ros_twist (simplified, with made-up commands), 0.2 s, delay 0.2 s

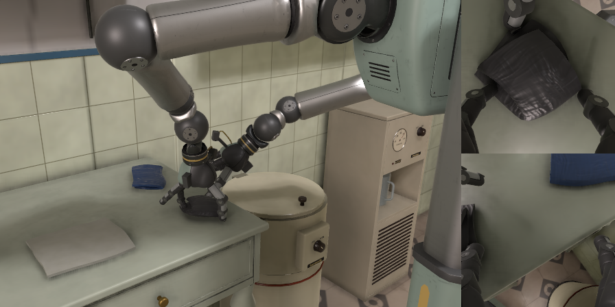R 491 335 871, 17 72 -67, 98 -19 5, 126, tips 0 -75 144, 23 100 132, 0 74 147, -23 103 129. L 344 392 870, 15 -14 -98, -77 -64 -3, 94, tips 0 57 145, 23 -103 129, 0 -55 147, -23 -103 129. Camera -634 701 1393, 87 -34 -34, -37 -93 0

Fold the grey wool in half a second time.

right_twist: {linear: {x: -0.010, y: -0.017, z: 0.000}, angular: {x: 0.00, y: 0.00, z: 0.00}}
right_gripper: {position: 0.126}
right_thumb: {thumb_x: 0.000, thumb_y: 0.000, thumb_z: 0.000}
right_index: {index_x: 0.000, index_y: 0.000, index_z: 0.000}
right_middle: {middle_x: 0.000, middle_y: 0.000, middle_z: 0.000}
right_ring: {ring_x: 0.000, ring_y: 0.000, ring_z: 0.000}
left_twist: {linear: {x: 0.000, y: 0.000, z: 0.000}, angular: {x: 0.00, y: 0.00, z: 0.00}}
left_gripper: {position: 0.096}
left_thumb: {thumb_x: 0.000, thumb_y: 0.000, thumb_z: 0.000}
left_index: {index_x: 0.000, index_y: 0.000, index_z: 0.000}
left_middle: {middle_x: 0.000, middle_y: 0.000, middle_z: 0.000}
left_ring: {ring_x: 0.000, ring_y: 0.000, ring_z: 0.000}
